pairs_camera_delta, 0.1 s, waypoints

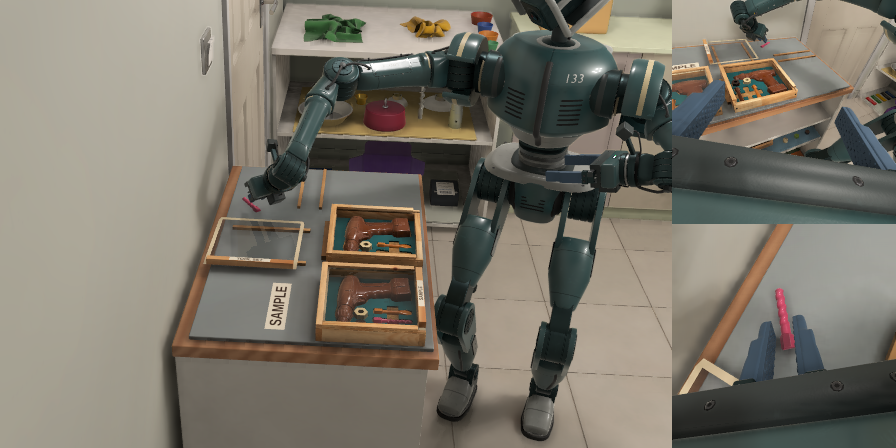R -192 -69 2024, -42 26 87, 83 -27 48, 19. L 459 -114 1683, -84 -6 54, 53 -33 78, 110. Base. Camera 1032, 3 -86 -51

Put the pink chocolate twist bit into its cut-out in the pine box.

R: position x=-18 y=+4 z=+29 rotation rx=+0.0 ry=-0.1 rz=+0.0 | L: position x=+0 y=+0 z=+0 | base forward=+0 left=+0 turn_left=+0.0
